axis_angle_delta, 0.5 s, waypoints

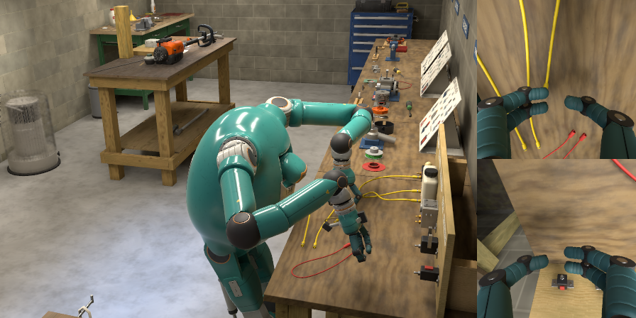R 438 -346 104, 41 -10 -90, 2 99 -10, 21, tips 0 -20 129, 12 18 130, -12 18 130. L 329 30 60, 8 -7 -99, 99 -13 9, 21, tips 0 20 130, 12 -18 131, -12 -19 131. Base. Camera 520 -1679 954, -30 88 -38, 95 31 -3

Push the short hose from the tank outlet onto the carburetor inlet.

right position: 0.0 0.0 0.0; rotation: 0.86 -0.26 0.45 0.1; gripper: 2.1; thumb: 0.0 0.0 0.0; index: 0.0 0.0 0.0; middle: 0.0 0.0 0.0
left position: -1.8 -0.9 -2.3; rotation: 0.39 0.41 -0.83 11.2; gripper: 2.1; thumb: 0.0 0.0 0.1; index: 0.0 0.0 0.0; middle: 0.0 0.0 0.0
